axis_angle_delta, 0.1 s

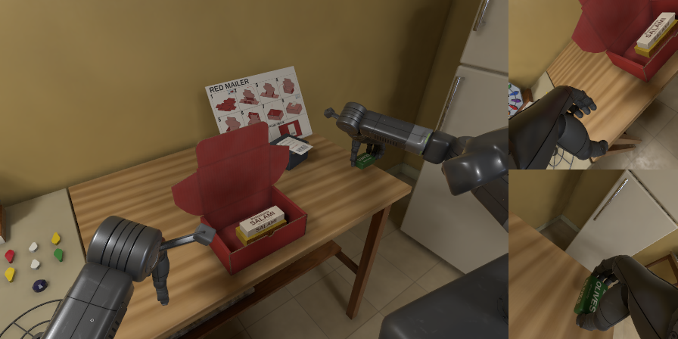R 652 -342 924, 1 -7 -100, 21 -98 7, 65, tips 15 5 125, 21 84 125, 4 85 125, -13 86 122, -27 81 109. L 390 362 991, -7 0 -100, -99 10 7, 56, tips 15 -11 125, 21 -82 125, 4 -82 126, -13 -83 122, -27 -85 110. Base. Camera -10 342 1496, 75 -32 -57, -40 -91 -2

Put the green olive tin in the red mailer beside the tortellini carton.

right position: -1.0 2.8 2.5; rotation: -0.01 0.01 1.00 8.5; gripper: 5.1; thumb: 0.0 1.8 -0.1; index: 0.0 -1.1 -0.1; middle: 0.0 -0.5 0.0; ring: 0.0 -0.3 0.0; little: 0.0 0.0 0.0
left position: 0.0 0.0 0.0; gripper: 5.6; thumb: 0.0 0.0 0.0; index: 0.0 0.0 0.0; middle: 0.0 0.0 0.0; ring: 0.0 0.0 0.0
base: 0.0 0.0 0.0
